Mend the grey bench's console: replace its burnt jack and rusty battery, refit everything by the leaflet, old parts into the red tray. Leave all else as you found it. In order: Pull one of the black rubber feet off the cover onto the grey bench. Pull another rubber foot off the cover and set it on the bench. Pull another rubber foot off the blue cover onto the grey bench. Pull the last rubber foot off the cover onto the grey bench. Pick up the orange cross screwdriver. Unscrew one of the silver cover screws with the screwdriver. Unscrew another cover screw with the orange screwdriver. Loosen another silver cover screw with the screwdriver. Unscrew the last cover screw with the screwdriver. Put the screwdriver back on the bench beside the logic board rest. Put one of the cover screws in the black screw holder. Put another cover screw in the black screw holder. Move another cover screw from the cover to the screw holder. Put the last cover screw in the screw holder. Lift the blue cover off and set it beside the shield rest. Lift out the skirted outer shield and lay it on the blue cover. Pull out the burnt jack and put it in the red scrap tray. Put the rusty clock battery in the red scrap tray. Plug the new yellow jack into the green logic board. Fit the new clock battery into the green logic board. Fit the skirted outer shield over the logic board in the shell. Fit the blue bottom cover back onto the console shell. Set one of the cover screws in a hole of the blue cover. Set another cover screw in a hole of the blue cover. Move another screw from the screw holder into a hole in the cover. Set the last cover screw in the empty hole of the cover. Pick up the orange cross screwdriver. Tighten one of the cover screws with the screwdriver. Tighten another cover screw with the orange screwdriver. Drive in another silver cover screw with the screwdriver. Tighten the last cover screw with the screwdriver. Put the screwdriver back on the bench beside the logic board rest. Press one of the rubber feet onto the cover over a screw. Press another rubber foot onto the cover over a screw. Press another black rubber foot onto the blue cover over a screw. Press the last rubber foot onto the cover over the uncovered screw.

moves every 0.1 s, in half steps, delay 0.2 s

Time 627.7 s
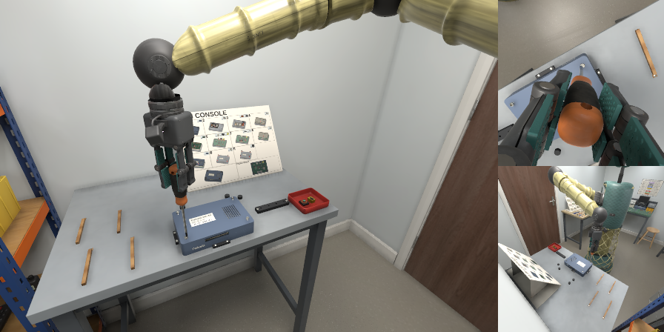C526 R459562364500600500415500552031e568466391

R502514501502608501500
R502514501503610499500
R500514500503612499500
R500514500503612499500
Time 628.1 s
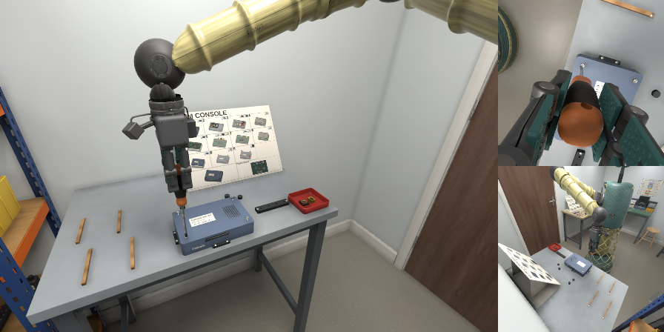C526 R459562364500600499476501597031e567459388

R502514501503612499500
R502514501501612498500
R500514500502612496500
R500514500502612496500
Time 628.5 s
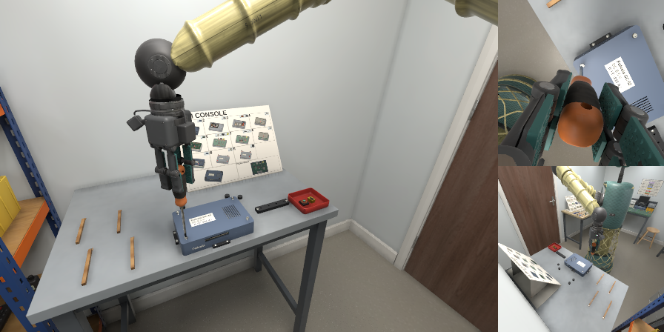C526 R458562363499600499546501589031e565453385

R500514500502614496500
R502514501502616496500e465450452
R502514501502616496500e461448445
R502514501502618496500e458450442
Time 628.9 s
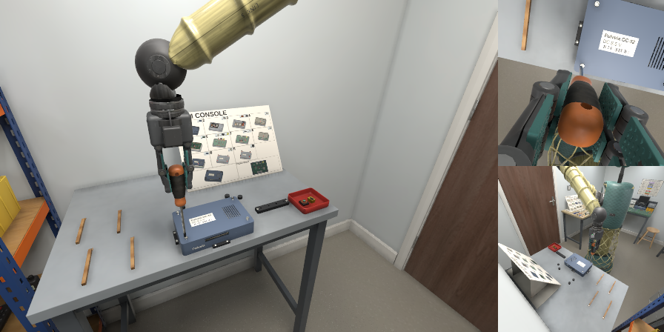C526 R458562363498600499599502517031e560442375

R502514501502596496500
R502514501502552496500
hold
hold
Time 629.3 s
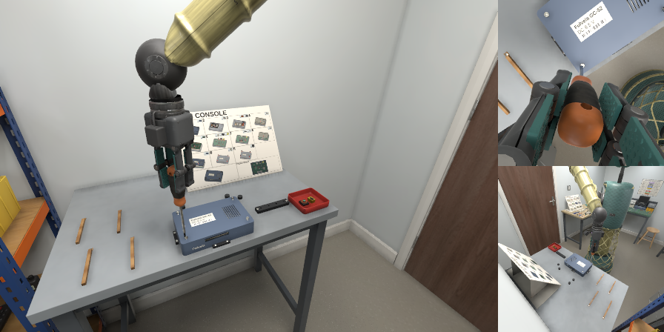C526 R458562363498600500585502447031e555433366

R504504502499480497500
R504494502499454497500
R503488499499424497500
R502484496500400500500
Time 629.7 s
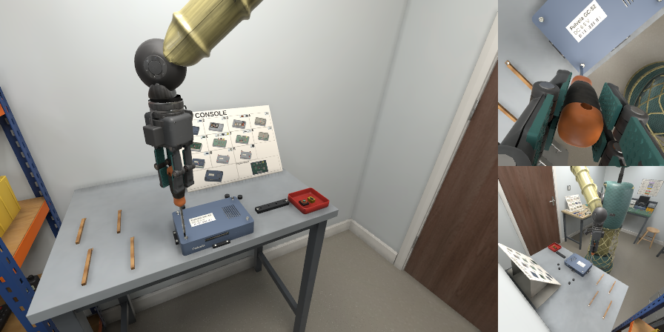C526 R458562363499600500589501454031e557436369

R503490495500390500500
R505496496500388500500
R506502497498388499500
R505500498498390499500
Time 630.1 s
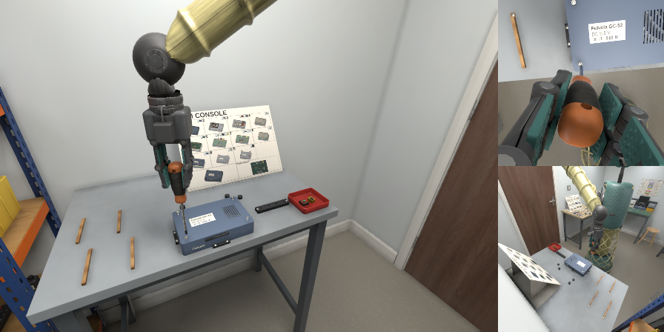C526 R459560363500600500599500516031e561442376

R506500501498392499500
R507500504500392500500
R506500506500392500500
R503500506498394499500
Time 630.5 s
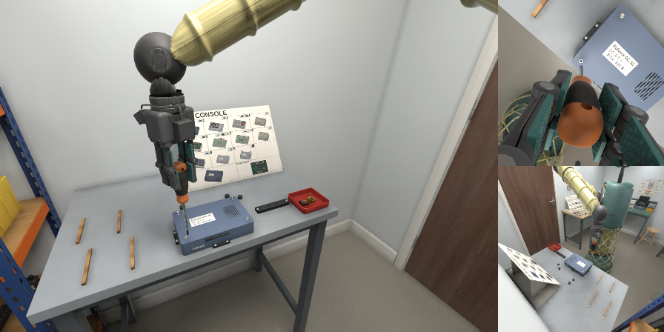C526 R460560363501600500547500588031e567453385

R498500508498396499500
R496500507500396500500
R494500506500396500500
R495500504500396500500
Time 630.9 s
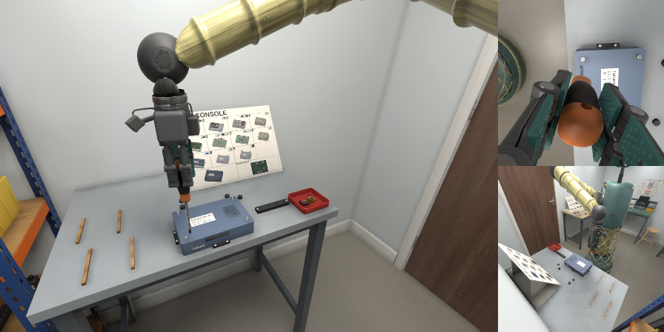C526 R460560365501600500470500595031e570461390

R494500503500396500500
R492500502500396500500
R492500502498396499500
R493500501498396499500
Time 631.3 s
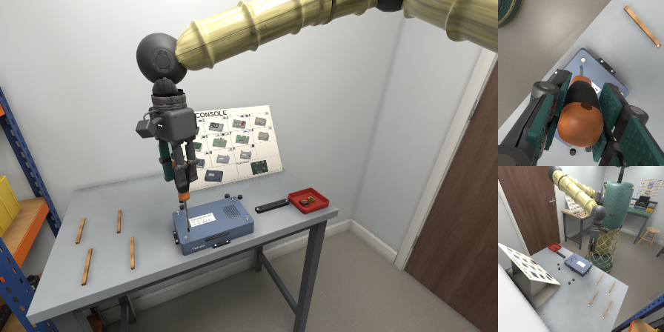C526 R459560366500600501412500547031e570467393

R491498500500396500500
R490500497500396500500
R492498494500394500500
R493500492500394500500
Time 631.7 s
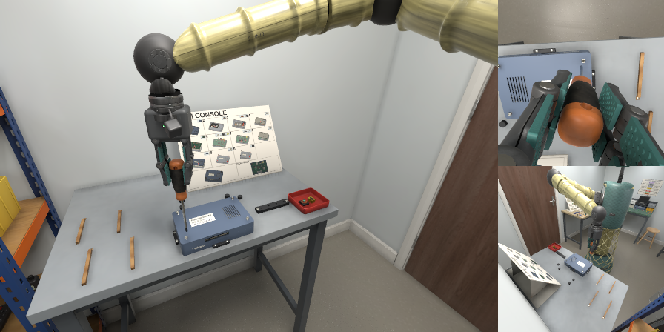C526 R458560366500600501404500472031e570473395

R493500492500396500500
R495500493500398500500
R498500492500412500500
R498498495500452500500
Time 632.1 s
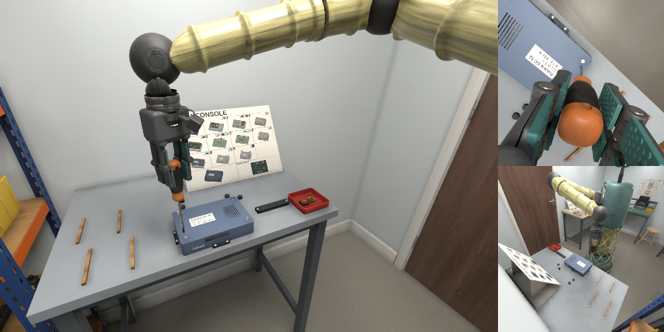C526 R456560365499600501452500412031e569477396

R499498497500486500500
hold
hold
R508506498
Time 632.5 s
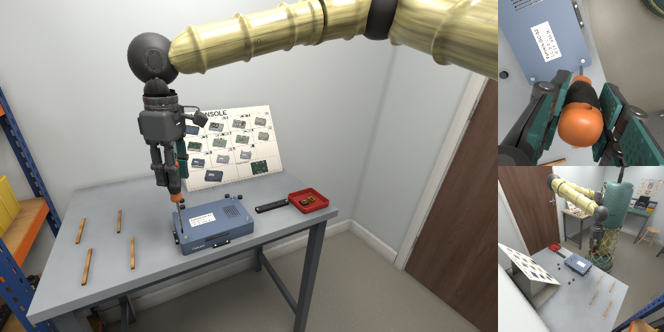C526 R456560364499600500481500402031e569478396

R515512497500496500500
R513516498500474500500
R503518499498462499500
R498514499500510500500
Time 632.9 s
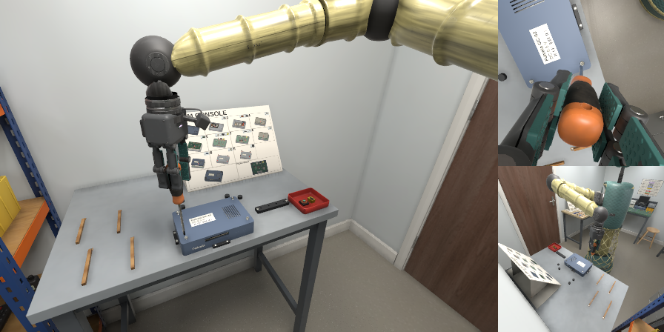C526 R458562364499600501485500401031e571479397

R500510500500570500500
R502510501500598500500
R502510501500604500500e497490496
R502510501500606500500
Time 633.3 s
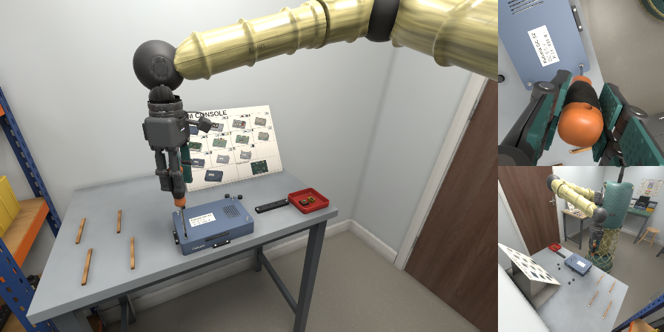C526 R458562364499600500465500406031e570477396

R502510501501606498500
R502510501501606498500
R502510501501606498500
R502510501501606498500
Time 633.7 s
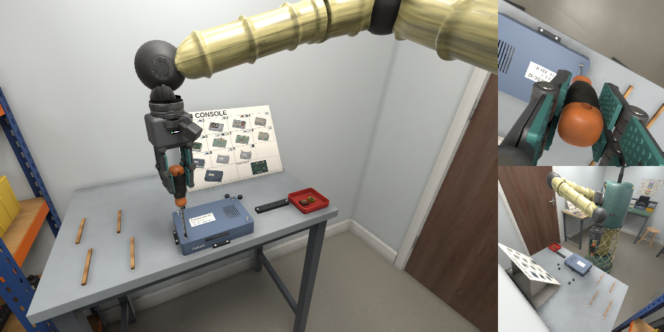C526 R458563364499600500410499457031e570474395

R503510499501606498500
R503510499501604498500
R503510499501606498500
R503510499501606498500
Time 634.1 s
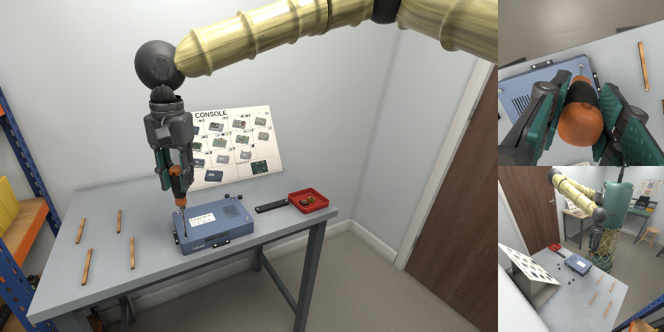C526 R458563364499600500406499533031e569468393

R503510499501606498500
R501510498501608498500
R501510498502610496500
R501510498499610497500
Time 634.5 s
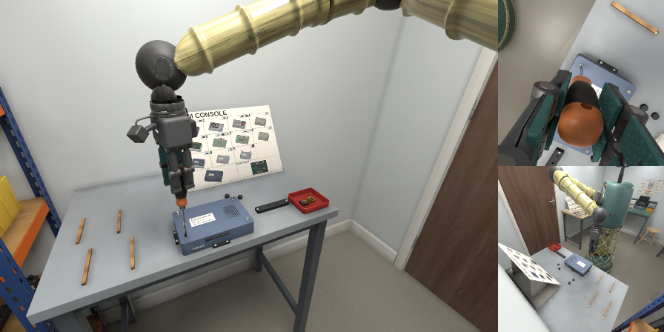C526 R459563364499600500455500590031e568462390

R501510498501610498500
R501510498501610498500e483472480
R501510498499612497500
R500510500499612497500
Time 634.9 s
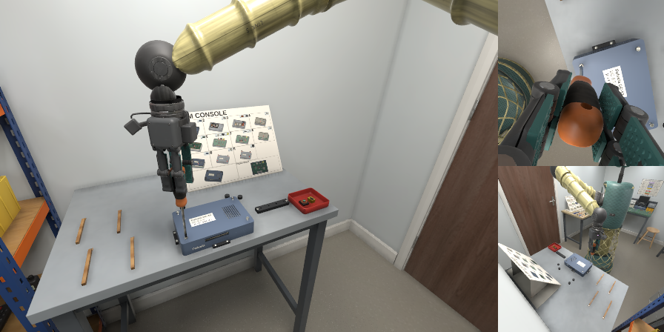C526 R459563364499600500534500594031e566455386

R500510500501610498500
R501510498501612498500
R500510500501614498500
R500510500501614498500
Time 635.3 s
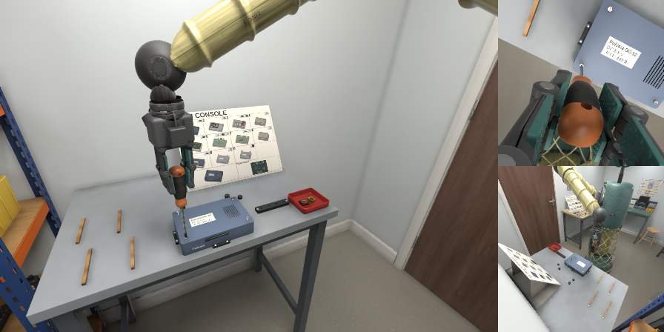C526 R458563363499600499592501540031e562447380

R499510502501616498500
R500510500501602498500
R500510500502560496500
hold
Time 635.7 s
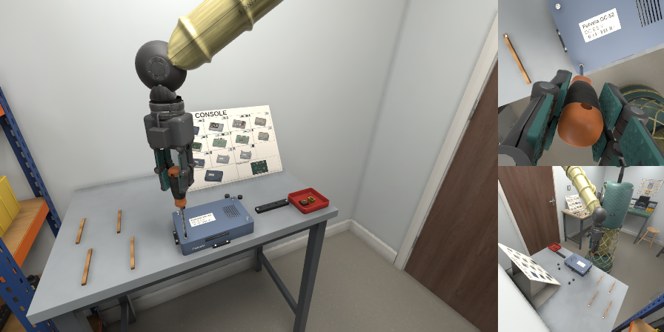C526 R458563364499600499591501459031e558438372

hold
hold
R502500501501480498500
R503492499501454498500
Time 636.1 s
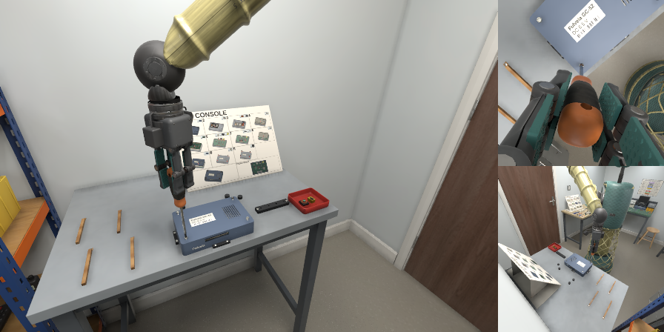C526 R458563363499600499584501445031e557437370

R503490499499424497500
R503494499498400499500
R500498500498390499500
R500500500500390500500
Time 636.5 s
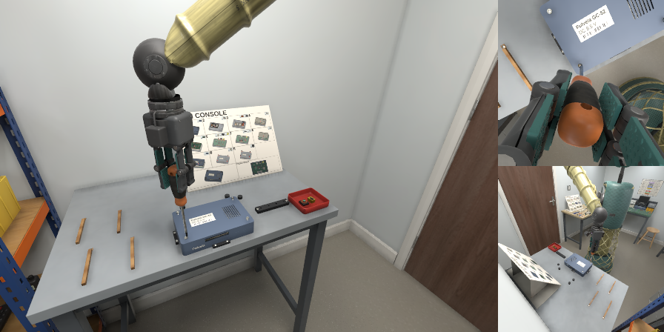C526 R458561363500600499599500485031e561443377

R501500498500390500500
R501500498498390499500
R502500501498392499500
R502500501498390499500
